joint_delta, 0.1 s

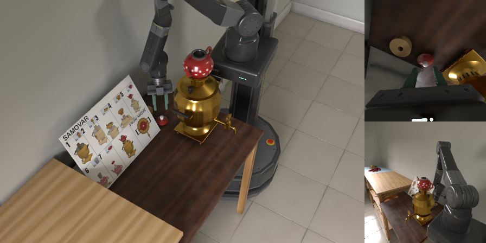R joints 42 63 97 55 24 53, 383 -246 80, 28 19 -94, -55 83 0, 40. Torso joints 525. Camera 1564 436 1429, -62 -30 -73, -44 90 0

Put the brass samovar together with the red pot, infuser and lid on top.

R499504498505498496500
